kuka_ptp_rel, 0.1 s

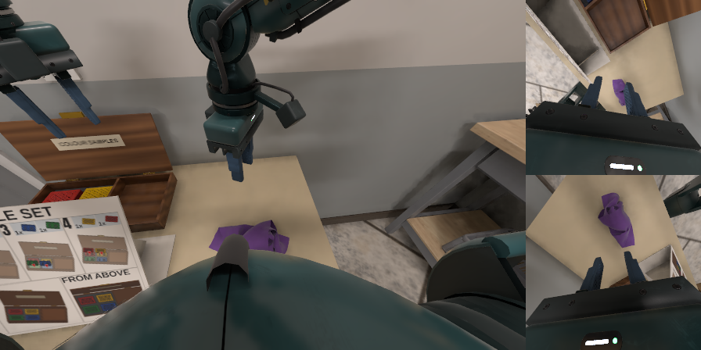R joints 144 9 -123 108 -39 63 5, 348 -6 288, 0 1 -100, -90 44 1, 38. L joints 125 55 -96 103 -65 106 -84, 406 261 370, 1 0 -100, 71 -71 1, 40. Torso joints 360. Base. Head -8 48. Camera 107 -11 527, 66 -9 -74, -14 -99 0

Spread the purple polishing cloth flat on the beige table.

R: PTP_REL {A1 -1.14, A2 -4.06, A3 -1.45, A4 -0.06, A5 0.23, A6 -4.11, A7 6.67}
